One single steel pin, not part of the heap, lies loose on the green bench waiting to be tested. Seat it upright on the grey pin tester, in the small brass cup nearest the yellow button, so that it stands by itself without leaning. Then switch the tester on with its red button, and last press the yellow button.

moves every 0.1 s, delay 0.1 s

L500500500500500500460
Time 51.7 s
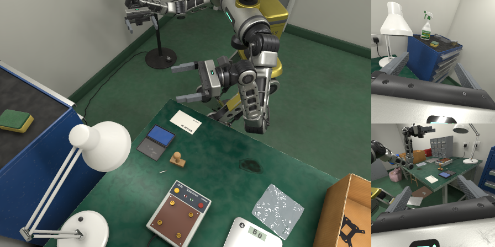C556 R450665492537512408408490462110e490687570 L489631373401507485485495599110e568695380

L498505498501500497460
L494514494502499492460
L490523490503499487460
L487530488503499484473
L487534488504499483500
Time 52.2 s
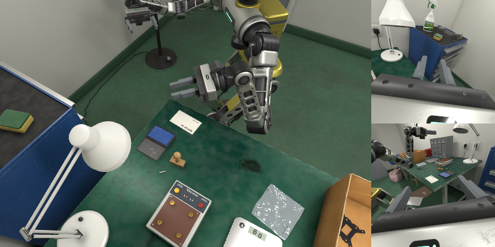C556 R450665492537512408408490462110e490687570 L486638370403521485483494598028e569693378

L488535488504499482500
L489535489504499482500
L489534490504498483500
L490535490504498483500
L491535489503498482500
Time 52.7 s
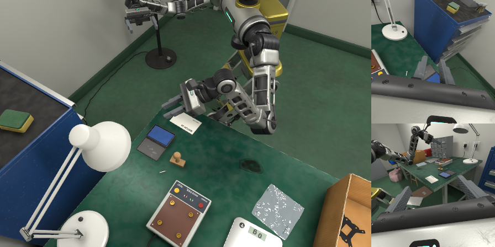C556 R450665492537512408408490462110e490687570 L479657364416552485479493597028e571686373

L491535490503498482500e492486493
L492534491503498483500
L492535491504498483500
L493535491504498483500
L494534491503498483500
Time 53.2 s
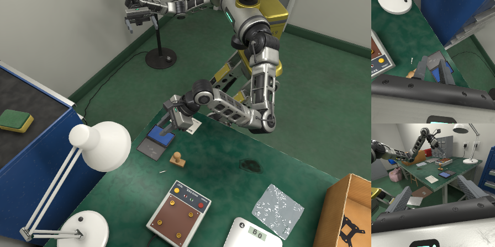C556 R450665492537512408408490462110e490687570 L475676358438577487473494596028e566679370

L494534491503498483500
L495535491503498482500
L496535492503498482500
L498530493502498484500
L500523495502498487500
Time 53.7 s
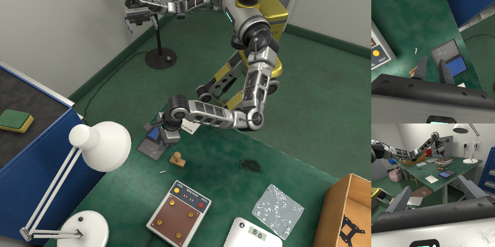C556 R450665492537512408408490462110e490687570 L472695354467594491469498595028e555676371

L501513497501499491500
L500505499
L500501500500500499500
L500500500
hold
L501506494501500498500
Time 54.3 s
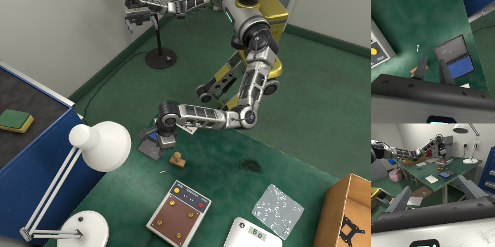C556 R450665492537512408408490462110e490687570 L472700352477597492467500595028e549676372

L503514484502500495500
L504524476503500492500
L504531473503500489500
L504531478503500489500
L504527485503500491500
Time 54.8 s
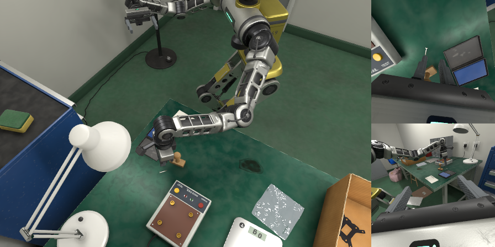C556 R450665492537512408408490462110e490687570 L474709344489599496467500594028e544673374

L502518492502500494500
hold
L500501500
hold
hold
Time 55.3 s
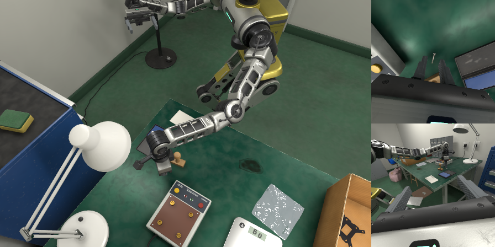C556 R450665492537512408408490462110e490687570 L475717339498600499467500595028e538671376

L500504500
L500510500
L499512500
L499509500
L500505501
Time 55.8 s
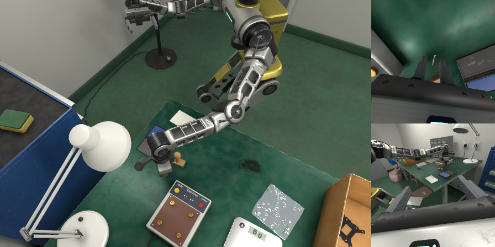C556 R450665492537512408408490462110e490687570 L475721339498600499467500594028e537673377

hold
L500501500
hold
L500501500500500500472
hold
hold
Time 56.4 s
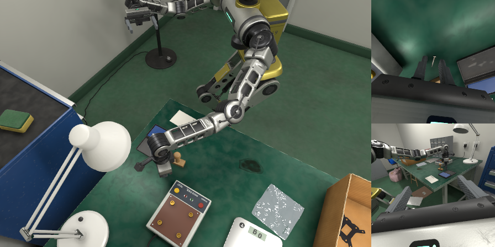C556 R450665492537512408408490462110e490687570 L475722340498600499467500594007e538673377

hold
hold
L500498500
L500494500
L500486499
L500477498
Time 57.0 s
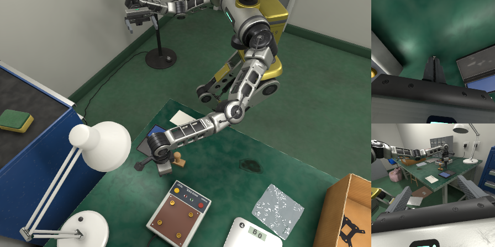C556 R450665492537512408408490462110e490687570 L475720340498600499467500594002e538673376

L500480498e496494500
L501490499
hold
hold
L501499500500501499500
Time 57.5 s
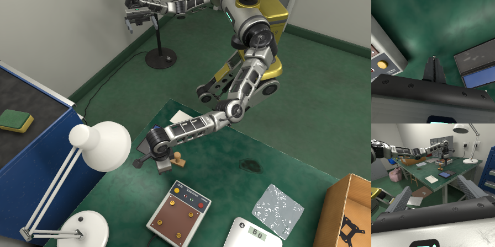C556 R450665492537512408408490462110e490687570 L475714339498600499467500594002e537670376

L505491498500505500500
L511483495500510500500
L522481492500515500500
L531483491500518500500
L537488490501518500500
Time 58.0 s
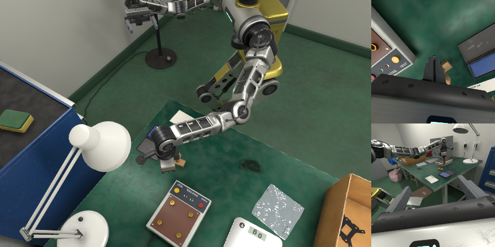C556 R450665492537512408408490462110e490687570 L484706336498600499488501599002e545669371

L539494490501518500500
L540499491501518499500
L540502492500518499500
L539505492500518500500
L539507492501518500500e541490494
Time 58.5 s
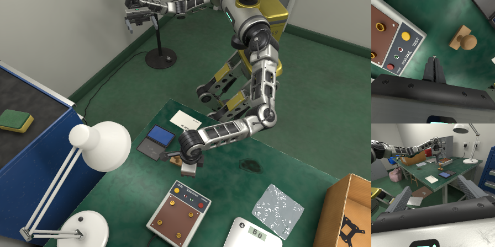C556 R450665492537512408408490462110e490687570 L505706331498600500521500598002e568667365

L539509492501518500500
L538512493500518500500e543466496
L536514494500518500500e536440497
L533517495501518500500e519431500
L530519495501518500500e508447503
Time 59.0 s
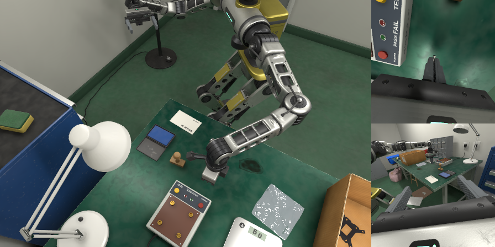C556 R450665492537512408408490462110e490687570 L524713328499600501553500585002e586644364

L528519493500517501500
L520518496500515500500
L512515498500513500500
L506511499500508500500
L502507499
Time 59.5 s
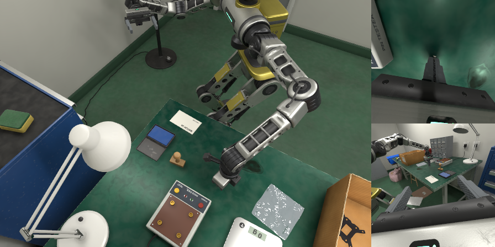C556 R450665492537512408408490462110e490687570 L533721326498600501572500569002e587637365

L500504500
hold
hold
L500501500500500500526
hold
hold
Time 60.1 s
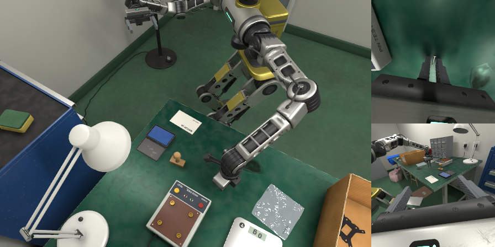C556 R450665492537512408408490462110e490687570 L534722326498600501573500569028e587637365

hold
L501500500498500498500
L501498500495500494500
L501495500491500491500
L500493500488500489500
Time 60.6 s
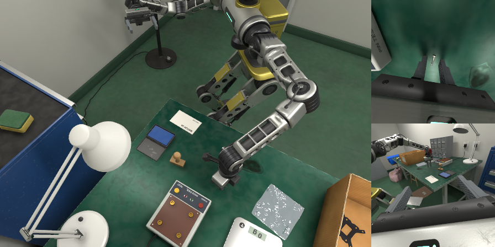C556 R450665492537512408408490462110e490687570 L534721326506600494573499569028e587638365

L500493499487500488500
L499494500487500488500
L499495501487500488500
L499495501486500488500
L500497500487500488500
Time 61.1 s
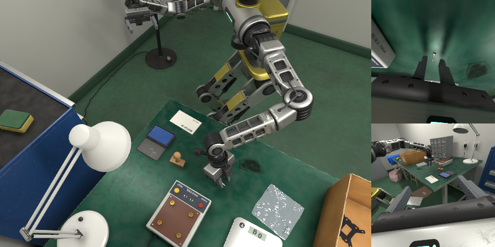C556 R450665492537512408408490462110e490687570 L534718326526593473573500569028e585646364

L499499500489500489500
L499501501492500492500
hold
L500500500
hold
